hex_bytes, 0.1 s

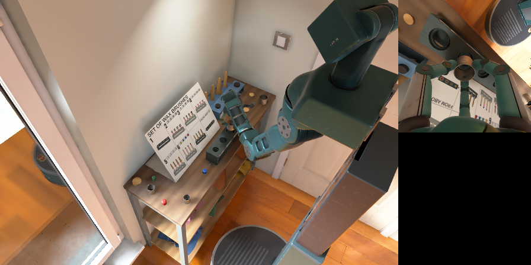R 172 1105 982, 0 100 0, -40 0 -92, 35, tips 0 -26 152, 22 13 152, -22 13 152. Base. Camera 1233, 1 77 64, 100 -1 0

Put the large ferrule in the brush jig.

8027FD812800800800DCF800800800800800800800800800800800800
